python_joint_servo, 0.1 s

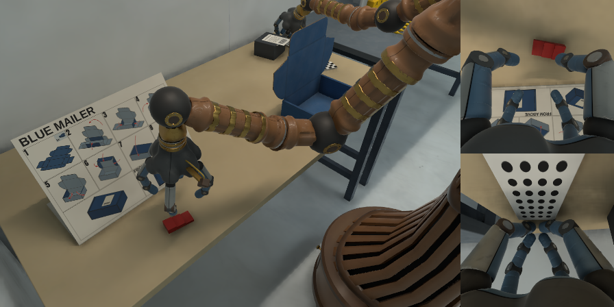R joints 1 44 19 45 -14 -47 -43, 998 -400 25, 62 -17 -77, 71 54 45, 15, tips 0 -17 179, 17 0 179, 0 17 179, -18 0 179. L joints 15 23 44 103 -11 -116 -109, 476 667 85, 12 0 -99, -69 72 -8, 95, tips 0 58 179, 57 0 179, 0 -57 179, -57 0 179. Torso joints 405. Base. Camera -42 963 748, 53 -51 -68, -69 -72 -1
right.servo_j([0.019, 0.767, 0.327, 0.777, -0.248, -0.816, -0.750])
right.gripper.move(0.015)
right.move_thumb(0.000, -0.017, 0.179)
right.move_index(0.017, 0.000, 0.179)
right.move_middle(0.000, 0.017, 0.179)
right.move_ring(-0.018, 0.000, 0.179)
left.servo_j([0.269, 0.410, 0.769, 1.794, -0.193, -2.018, -1.901])
left.gripper.move(0.095)
left.move_thumb(0.000, 0.058, 0.179)
left.move_index(0.057, 0.000, 0.179)
left.move_middle(0.000, -0.057, 0.179)
left.move_ring(-0.057, 0.000, 0.179)
torso.move(0.405)
base.move(0.000, 0.000, 0.000)

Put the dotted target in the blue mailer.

right.servo_j([-0.010, 0.668, 0.331, 0.951, -0.215, -0.889, -0.767])
right.gripper.move(0.016)
right.move_thumb(0.000, -0.019, 0.179)
right.move_ring(-0.017, 0.000, 0.179)
left.move_thumb(0.000, 0.058, 0.178)
left.move_index(0.058, 0.000, 0.179)
left.move_ring(-0.058, 0.000, 0.179)
